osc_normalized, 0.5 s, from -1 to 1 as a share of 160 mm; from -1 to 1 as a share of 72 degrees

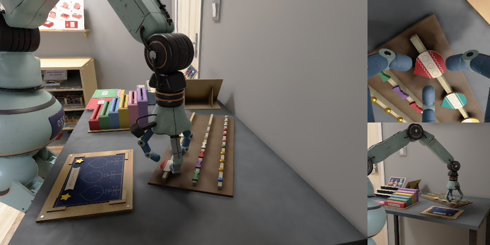R 410 -392 31, 0 0 -100, -13 99 0, 47, tips 0 -31 133, 27 16 133, -27 15 133. Base. Camera 349 -848 336, 18 90 -40, 98 -19 2

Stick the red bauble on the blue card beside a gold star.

[0.000, -0.002, -0.075, 0.000, 0.000, 0.000, 0.34, 0.000, 0.000, 0.000, 0.000, 0.000, 0.000, 0.000, 0.000, 0.000, 0.000, 0.000, 0.000]
